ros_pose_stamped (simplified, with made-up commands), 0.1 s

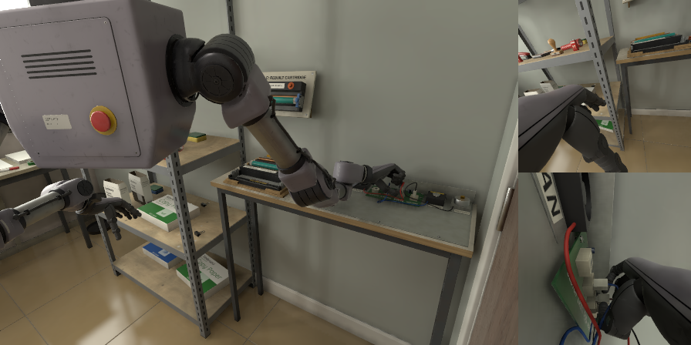R 482 -685 33, -27 -80 -53, 82 -49 31, 6, tips 16 32 109, 22 62 109, 5 44 73, -11 40 65, -27 38 59. L 222 217 13, 9 -37 -92, -100 -7 -7, 96, tips 15 12 123, 26 -105 124, 5 -106 125, -16 -106 122, -40 -102 103. Base. Camera -498 -387 503, 91 19 -38, 18 -98 -7
right_pose: {position: {x: 0.4824, y: -0.6851, z: 0.0329}, orientation: {x: 0.794, y: 0.369, z: -0.334, w: 0.348}}
right_gripper: {position: 0.0057}
right_thumb: {thumb_x: 0.0157, thumb_y: 0.0318, thumb_z: 0.1085}
right_index: {index_x: 0.0222, index_y: 0.0615, index_z: 0.1093}
right_middle: {middle_x: 0.0050, middle_y: 0.0436, middle_z: 0.0727}
right_ring: {ring_x: -0.0113, ring_y: 0.0401, ring_z: 0.0649}
right_little: {little_x: -0.0271, little_y: 0.0377, little_z: 0.0592}
left_pose: {position: {x: 0.2225, y: 0.2165, z: 0.0126}, orientation: {x: 0.714, y: -0.673, z: 0.163, w: 0.106}}
left_gripper: {position: 0.0960}
left_thumb: {thumb_x: 0.0150, thumb_y: 0.0120, thumb_z: 0.1231}
left_index: {index_x: 0.0259, index_y: -0.1054, index_z: 0.1244}
left_middle: {middle_x: 0.0050, middle_y: -0.1062, middle_z: 0.1253}
left_ring: {ring_x: -0.0161, ring_y: -0.1064, ring_z: 0.1217}
left_little: {little_x: -0.0397, little_y: -0.1020, little_z: 0.1032}
base: {forward: 0.0000, left: 0.0000, turn_left: 0.000}

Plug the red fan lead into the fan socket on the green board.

right_pose: {position: {x: 0.4826, y: -0.6852, z: 0.0333}, orientation: {x: 0.794, y: 0.369, z: -0.334, w: 0.348}}
right_gripper: {position: 0.0082}
right_thumb: {thumb_x: 0.0162, thumb_y: 0.0301, thumb_z: 0.1085}
right_index: {index_x: 0.0222, index_y: 0.0626, index_z: 0.1093}
right_middle: {middle_x: 0.0050, middle_y: 0.0434, middle_z: 0.0742}
right_ring: {ring_x: -0.0115, ring_y: 0.0397, ring_z: 0.0665}
right_little: {little_x: -0.0274, little_y: 0.0378, little_z: 0.0598}
left_pose: {position: {x: 0.2225, y: 0.2164, z: 0.0123}, orientation: {x: 0.714, y: -0.673, z: 0.163, w: 0.106}}
base: {forward: 0.0001, left: 0.0000, turn_left: 0.000}
